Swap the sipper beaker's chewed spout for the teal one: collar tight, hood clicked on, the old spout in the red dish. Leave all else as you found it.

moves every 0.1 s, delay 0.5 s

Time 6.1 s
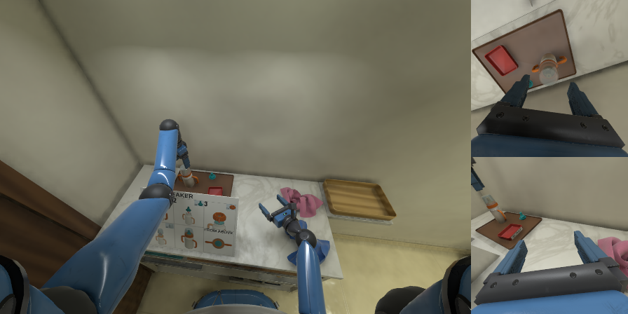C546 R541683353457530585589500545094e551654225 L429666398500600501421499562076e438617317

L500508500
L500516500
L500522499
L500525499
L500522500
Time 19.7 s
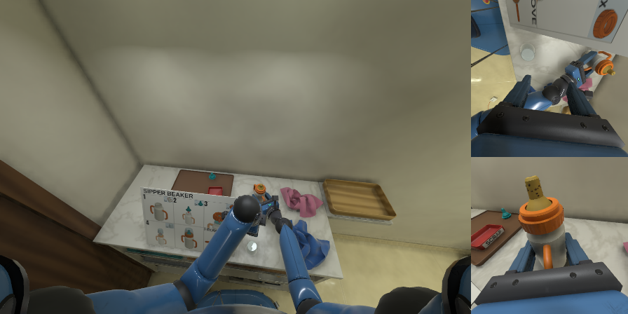C546 R532702374463529588592500539057e554656248 L521664319521595521528473592071e462654259

L511499546496539514500
L510502543493537513500
L508507538493533510500
L508511535495530507500
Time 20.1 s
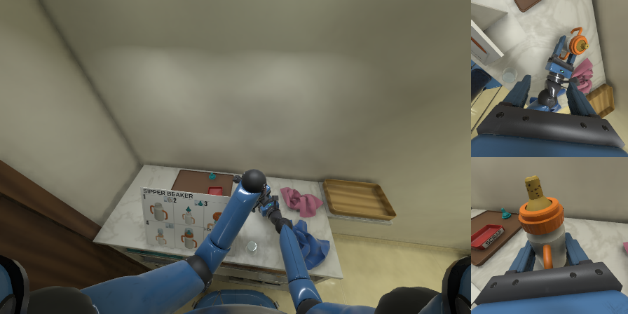C546 R532702374463529588592500539057e554656248 L526659340518596520578473557071e472647274

L507519529496526505500
L504534520498518502500
L502545511500510500500
L501547504
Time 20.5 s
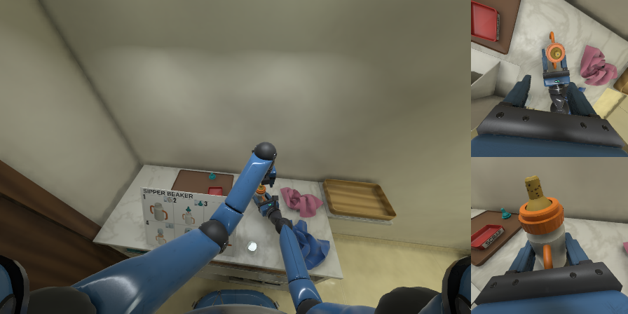C546 R532702374463529588592500539057e554656248 L530660360505600506600495504071e483632294

L501540501
L501530499
L501519499
hold
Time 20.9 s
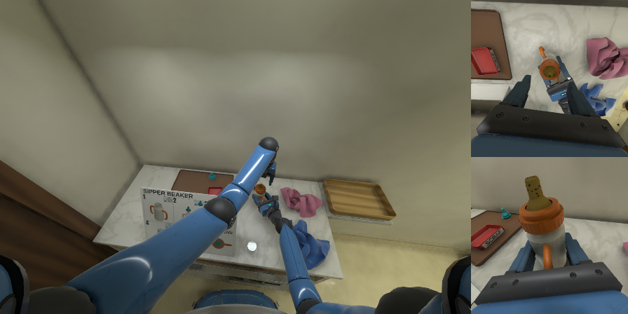C546 R532702374463529588592500539057e554656248 L532671371500600499596500471071e488617305

L500502500
hold
hold
L500500500500500500460
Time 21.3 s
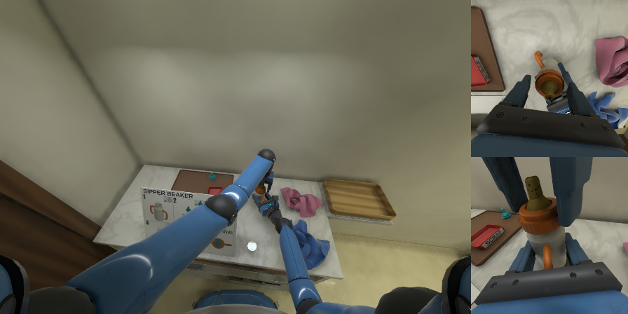C546 R532702374463529588592500539057e554656248 L533687372500600499595500469071e489615307

L500500499500500500460
L500499500500500500460
L500499500500500500460
L500500500500500500490
L500500500500500500490
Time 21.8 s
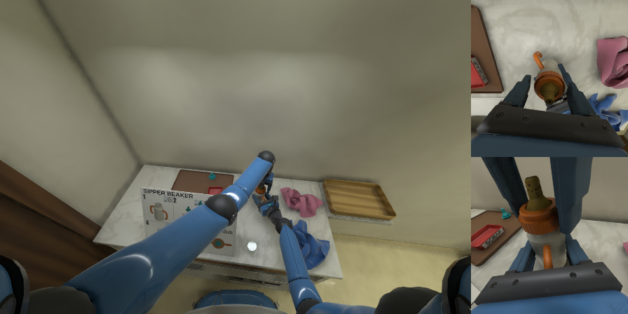C546 R532702374463529588592500539057e554656248 L533688372500600500595500470071e489615307

L500499500500497500490
L500499500500487500500
L500499500500474500500
L500499500500460500500
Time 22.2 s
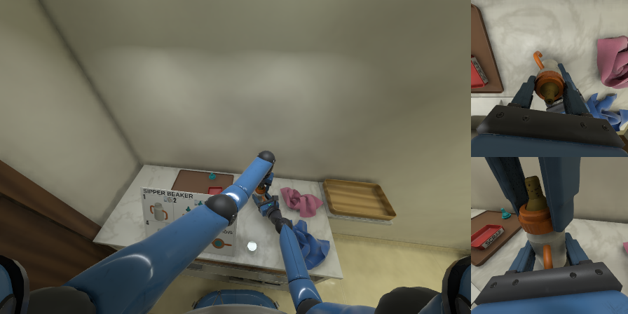C546 R532702374463529588592500539057e554656248 L533688372500600500595500470055e489615307

L500499500500450500500
L500499500500447500500
L500499500500447500500
L500499500500447500500
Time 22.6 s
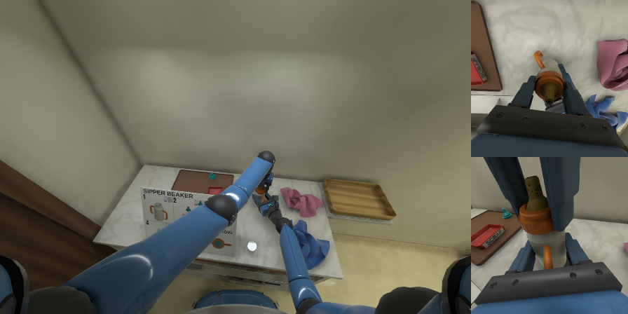C546 R532702374462529588592500539057e554656248 L533688372500600500597500477055e489615307

L500499500500447500500
L500499500500447500500
L500499500500447500500
L500499500499447500500
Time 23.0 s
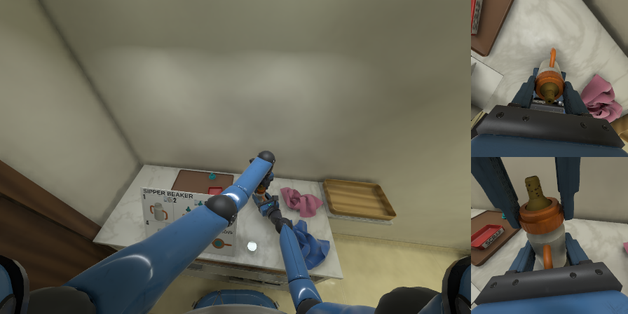C546 R532702374463529588592500539057e554656248 L533688372500600500589500545055e489615306

L500499500499447500500
L500499500500447500500
L500499499500447500500
L500499500500447500500
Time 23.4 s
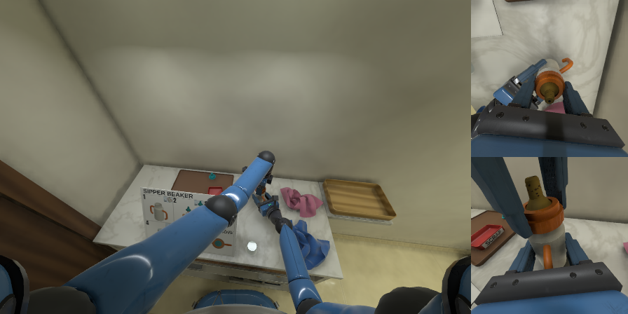C546 R532702374463529588592500539057e554656248 L533688372500600500528500596055e489615306

L500499500499447500500
L500499500500448499500
L500499500500447499500
L500499500500447500500
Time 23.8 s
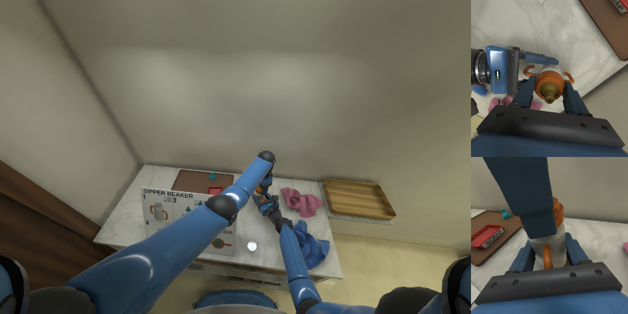C546 R532702374463529588592500539057e554656248 L533688372500600500449500586055e489615307

L500499500500447500500
L500499500500447500500
L500499500500447499500
L500499500500447499500
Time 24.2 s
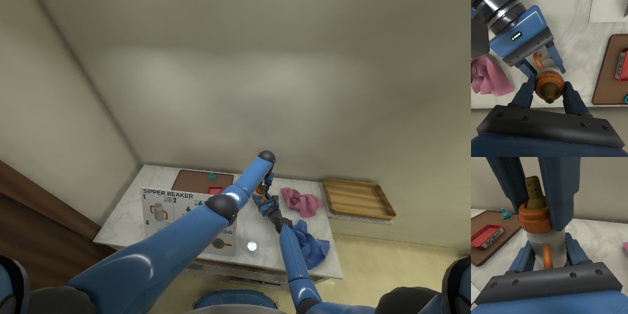C546 R532702374463529588592500539057e554656248 L533687372500600500403500523055e489615306

L500499500500451500500
L501499500500459500500
L501499500500470500500
L500499500500486500500
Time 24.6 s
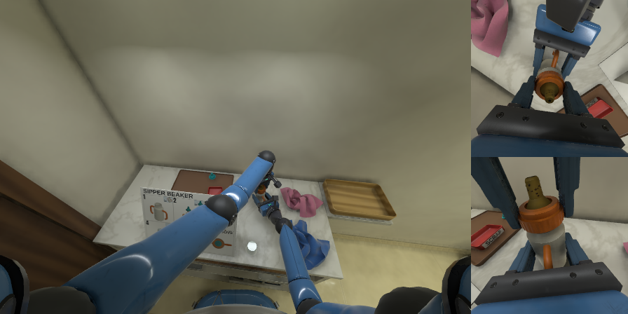C546 R532702374463529588592500539057e554656248 L533687372500600500417500444055e489615307

hold
hold
L500500500500500500512
hold
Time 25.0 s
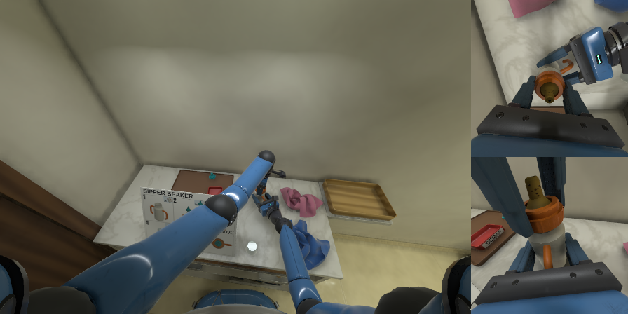C546 R532702374463529588592500539057e554656248 L533687372500600500475500403055e489615307

hold
hold
hold
hold
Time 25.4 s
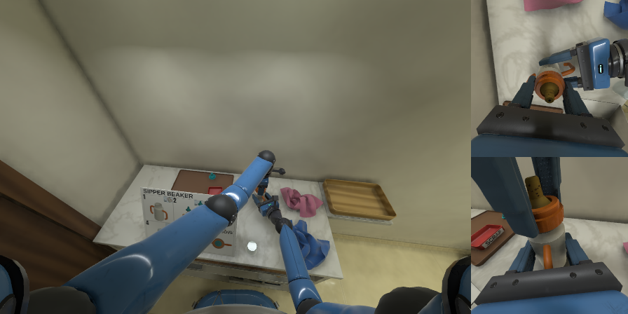C546 R532702374463529588592500539057e554656248 L533687372500600500488500401055e489615307

L500499500500505500500
L500499500500517500500
L500500500500530500500
L500500500500542500500
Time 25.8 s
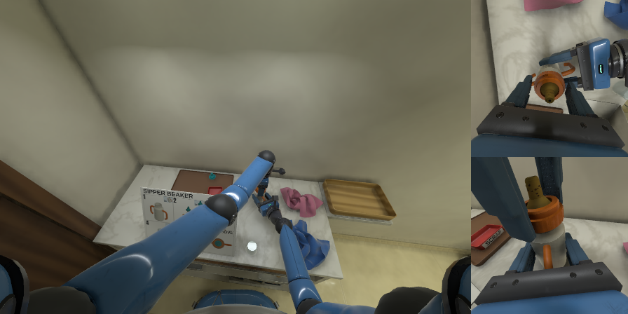C546 R532702374463529588592500539057e554656248 L533687372500600500488500401067e489615307

L500500500500549499500
L500500500500552499500
L500500500500552500500
L500499500500552500500
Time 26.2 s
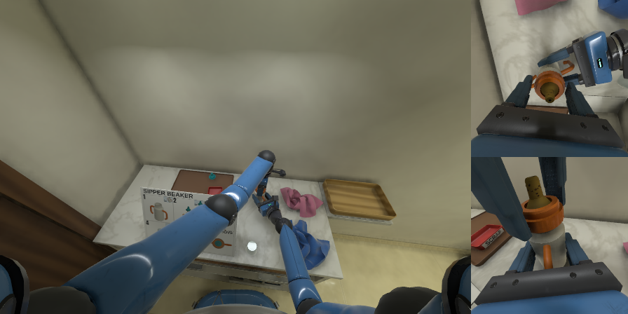C546 R532702374463529588592500539057e554656248 L533687372500600500470500405067e489615307

L500499499500552500500
L500500499500552500500
L500500500500552500500
L500500501500552500500
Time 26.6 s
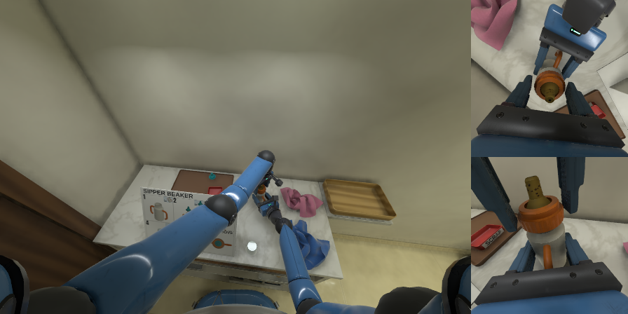C546 R532702374463529588592500539057e554656248 L533687372501600500413500451067e489615307

L500500500501552500500
L500499500501551500500
L500500500500551500500
L500500500500552500500
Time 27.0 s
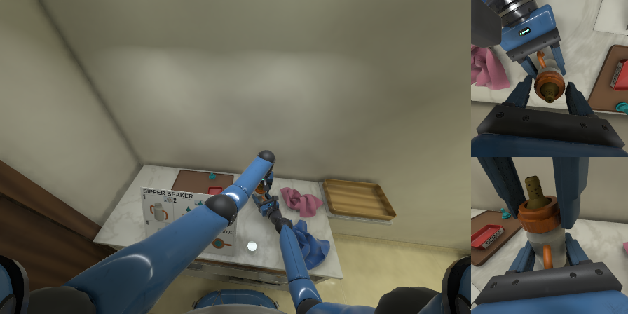C546 R532702374463529588592500539057e554656248 L533687372500600500404500528067e489615307

L500500500500552500500
L500500500500552500500
L500499500500552500500
L500499500500552500500
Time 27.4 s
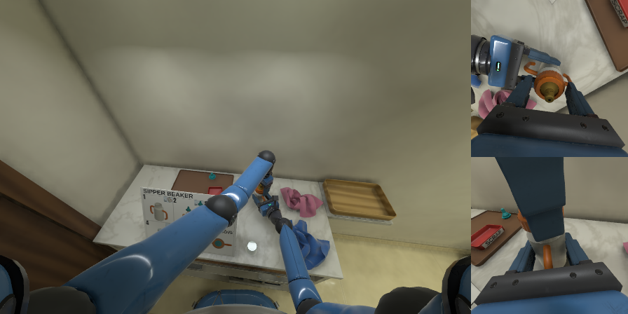C546 R532702374463529588592500539057e554656248 L533687372500600500453500588067e489615307

L500500500500548500500
L500500500500540500500
L500499500501529500500
L500499500501514500500
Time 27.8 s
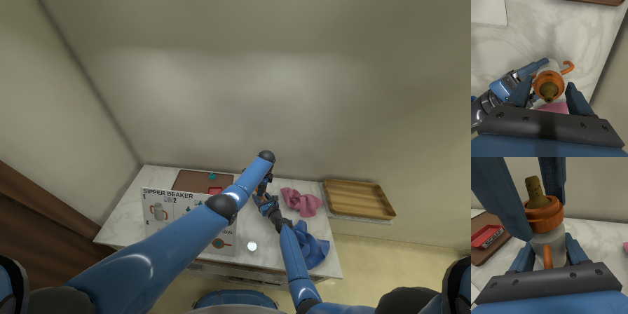C546 R532702374463529588592500539057e554656248 L533687372500600500531500595067e489615307

L500501500500504500500
L500500500
hold
hold
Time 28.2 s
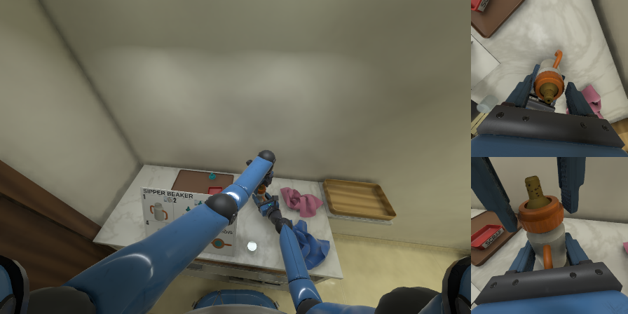C546 R532702374463529588592500539057e554656248 L533687372500600500584500555067e489614307

L500500500500499500460
L500500500500499500460
L500500500500500500460
hold
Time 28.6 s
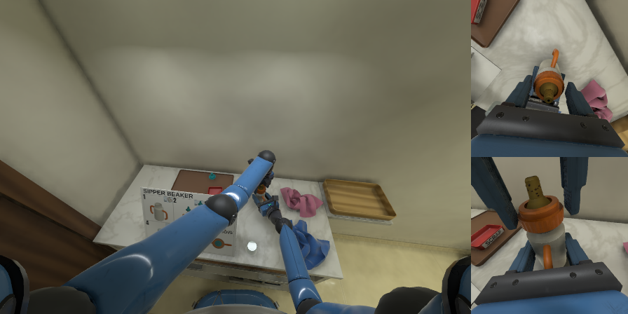C546 R532702374463529588592500539057e554656248 L533687372500600500588500548067e489615307

L500500500500500500460
L501499500500500500490
L501499500500495500490
L501499500500481500490
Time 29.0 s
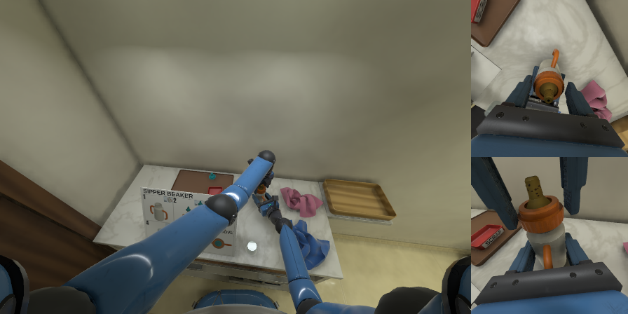C546 R532702374463529588592500539057e554656248 L533687372500600500587500549067e489615307

L500499500500466499500
L500499500500454499500
L501499500500446500500
L501499500500443500500
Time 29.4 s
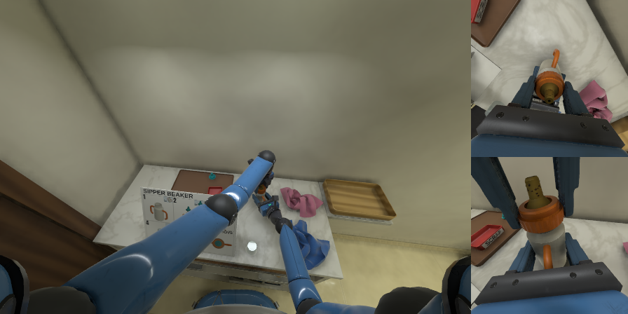C546 R532702374463529588592500538057e554656248 L533687372500600500587500550055e489615307

L501499500500443500500
L501499501500443500500
L500499501500443499500
L500499501500444499500
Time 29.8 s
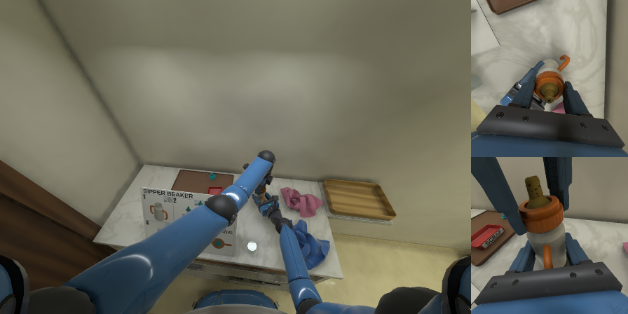C546 R532702374463529588592500538057e554656248 L533687372500600500546500589055e489615307

L501499501500444500500
L501499501500443500500
L501499501500443500500
L500499501500443500500
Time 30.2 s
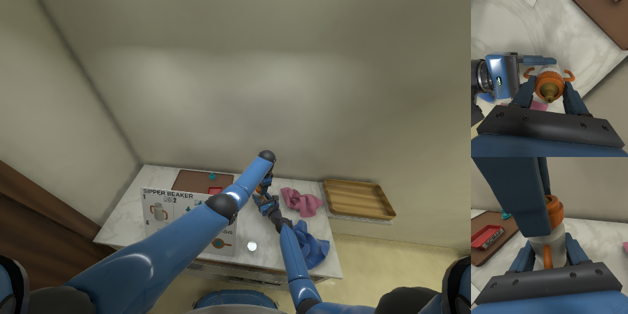C546 R532702374463529588592500538057e554656248 L533687372500600500461500592055e489614307

L500499501500443500500
L500499501500443500500
L500499500500443500500
L500498500500443500500
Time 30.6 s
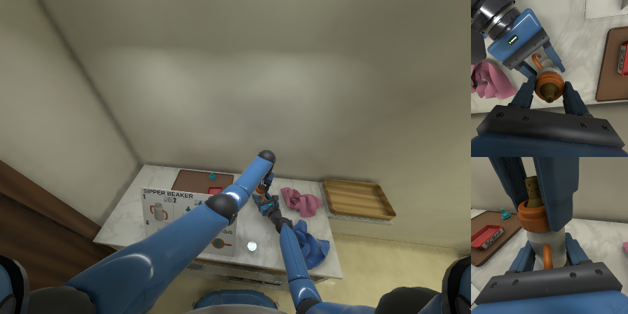C546 R532702375463530588592500538057e554656248 L533687372500600500404500530055e489614307

L500498500500443500500
L500498500500443500500
L500498500500443500500
L500498500500443500500
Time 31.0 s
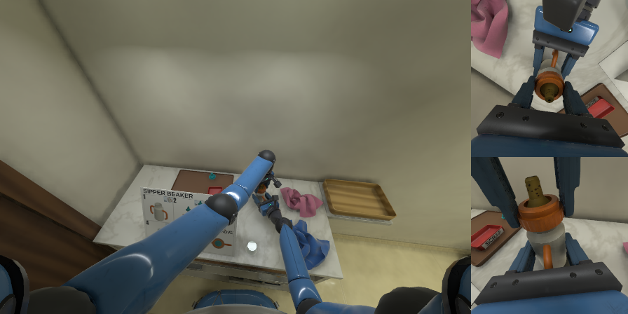C546 R532702375463530588592500538057e554656248 L533687372500600500416500446055e489614307

L500498500500446500500
L500498500500455500500
L500498500500469500500
L500497500500485500500
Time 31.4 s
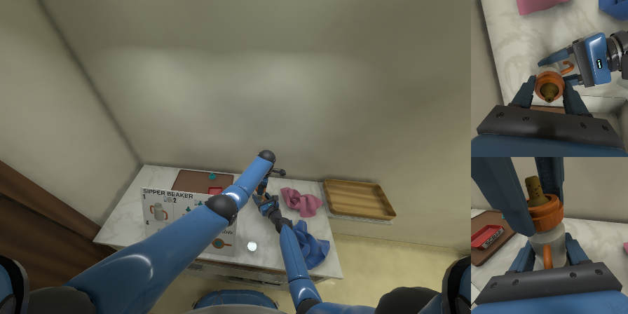C546 R532702374463530588592500539057e554656248 L533687372500600500488500401055e489615307

L500496500
hold
L500500499500500500500
hold
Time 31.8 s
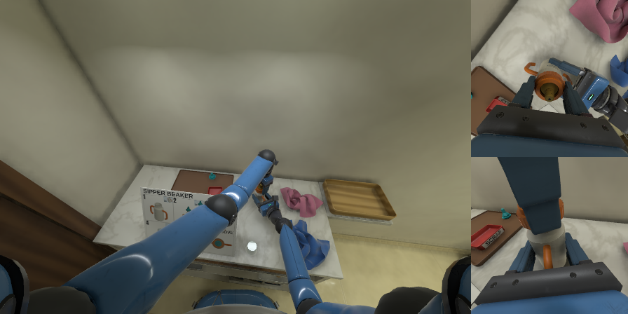C546 R532702374463529588592500539057e554656248 L533686372500600500558500419055e489615307

hold
hold
L500493500
L500486500
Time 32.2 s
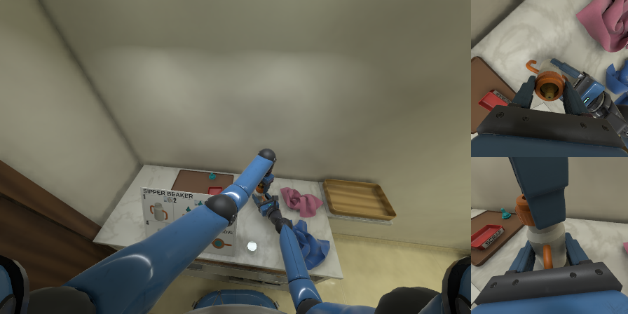C546 R532702374463529588592500539057e554656248 L533685372500600500564500423055e489615307

L499477500
L499470500
L500462500
L500456499
L500453497
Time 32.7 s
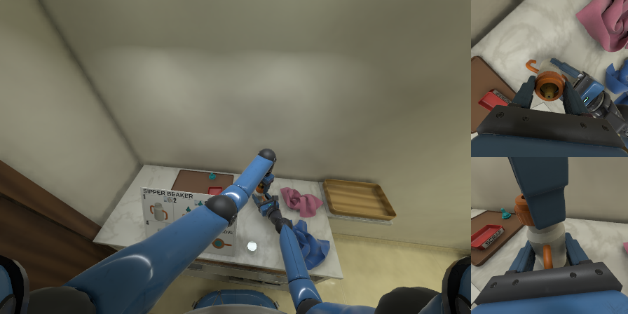C546 R532702374463529588592500539057e554656248 L533684372500600500564500424055e489615306

L501452495501501500500
L501457493506503496500
L500462492512503491500
L499463490516503489500
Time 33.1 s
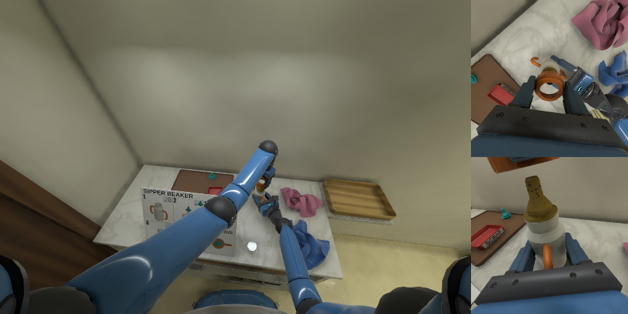C546 R532702374463529588592500539057e554656248 L533671372500600500564500424055e488616306

L500458487518503488500
L500455485519504487500
L501455484518504488500
L501461486514504491500
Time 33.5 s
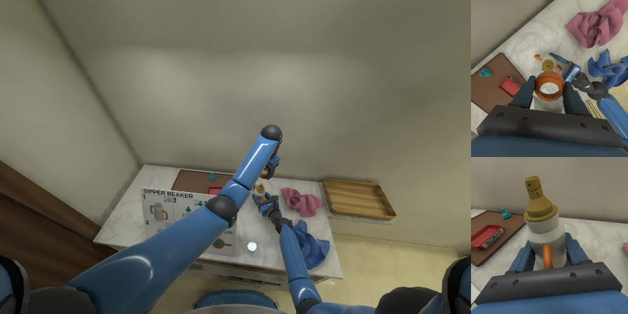C546 R532702374463529588592500539057e554656248 L533650370503600505563502422055e488617305

L501473491509503494500
L501485495505501497500
L501494498502500499500
L500498500
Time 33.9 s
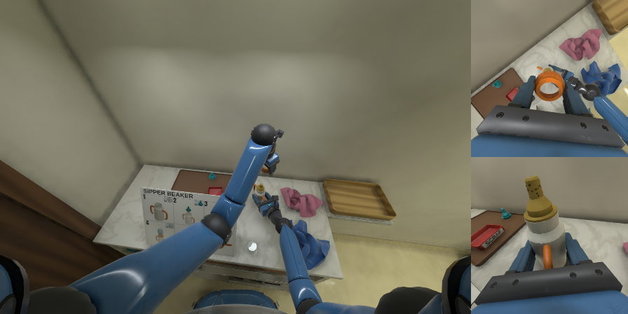C546 R532702374463529588592500539057e554656248 L533632365522592531560512421055e484629297

hold
hold
R500500500500500500521
hold
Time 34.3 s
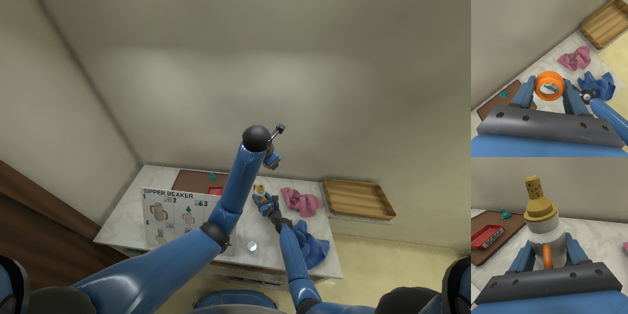C546 R532702374463529588592500539057e554656248 L533619360533584544559518421055e484631294

hold
hold
hold
hold
R500498499
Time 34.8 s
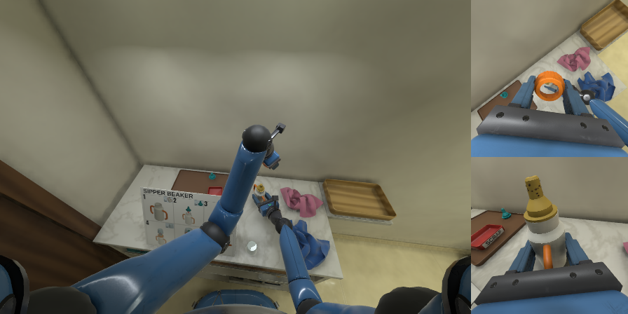C546 R532702374463529588592500539057e554656248 L533619360533584544559518421055e484631294

R502493497499500499500 L500500500
R502485495497499499500
R501477495496499499500
R501471496495499498500
R500468499494498497500
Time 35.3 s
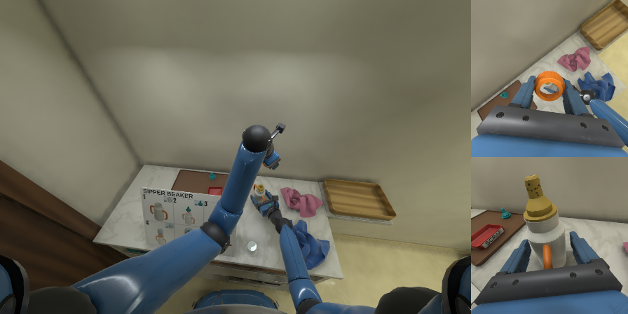C546 R532702374463529588592500539078e554656248 L533619360533584544559518421055e484631294

R499469502494498497500
R498472505495499498500
R497478506496499499500
R497485507
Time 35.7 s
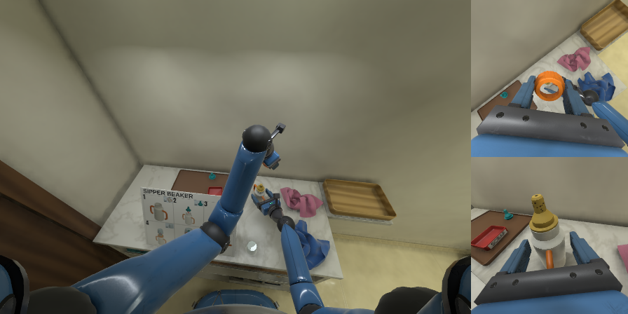C546 R532696373463533587592500539078e554656244 L533619360533584544559518421055e484631294

R497491507499500500500
hold
hold
hold
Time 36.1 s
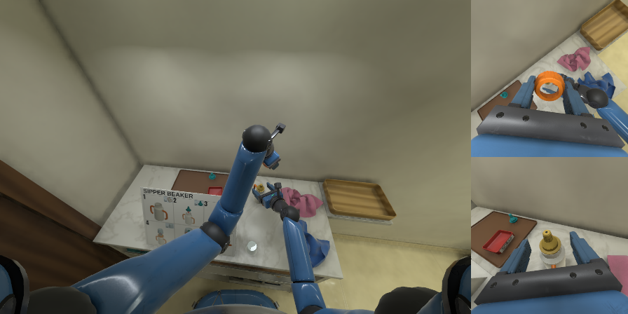C546 R532683373463542583591500541078e554656245 L533619360533584544559518421055e484631294

hold
hold
R500500500500500500460
R500500500500500499460
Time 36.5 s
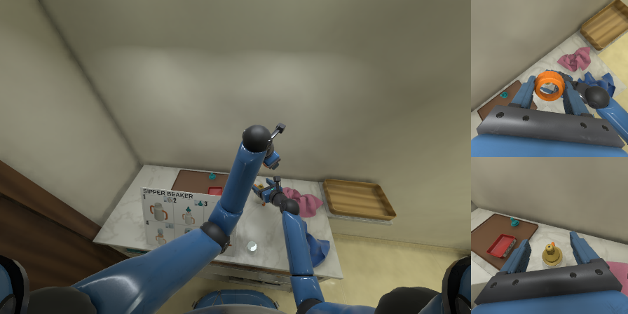C546 R531678376462544581591500542078e554656248 L533619360533584544559518421055e484631294

R500499500500500499460
R500499500500500500460
R500499500500500501460
R500500500500500500460
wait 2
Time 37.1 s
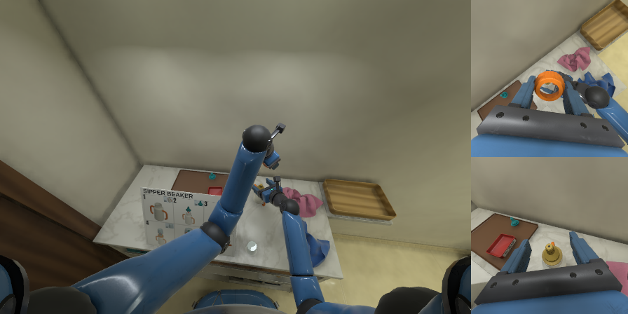C546 R531679376463544581591500542070e554656248 L533619360533584544559518421055e484631294

hold
hold
R500498500
R500493500
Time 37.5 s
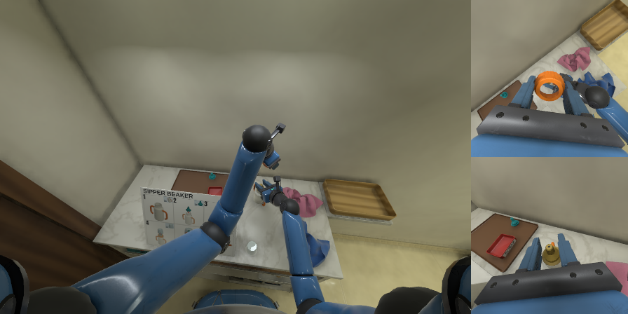C546 R531678376463544581591500542027e554656248 L533619360533584544559518421055e484631294

R498487500
R495480500500498500500
R485478500499495499500
R467484502497489498500
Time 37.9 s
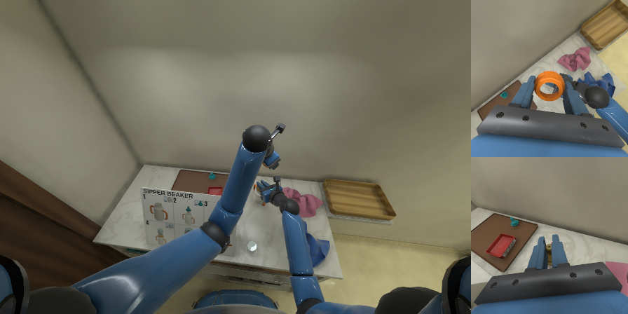C546 R531678376463544581591500542014e554656248 L533619360533584544559518421055e484631294

R453491502496484498500
R447495503497482498500
R446496502497482499500
R446495502498482499500
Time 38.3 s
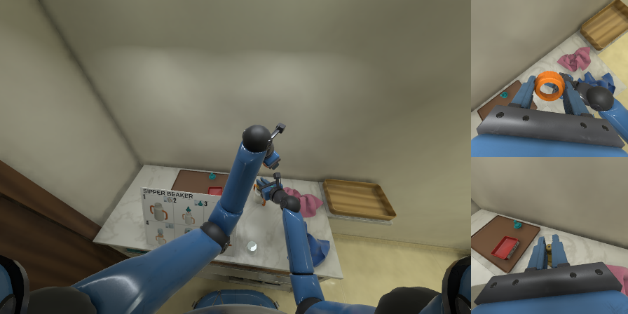C546 R529672376461545580590500544014e554656249 L533619360533584544559518421055e484631294

R446494501500481500500
R446494501500481502500
R448494501501482503500
R450494501502482504500
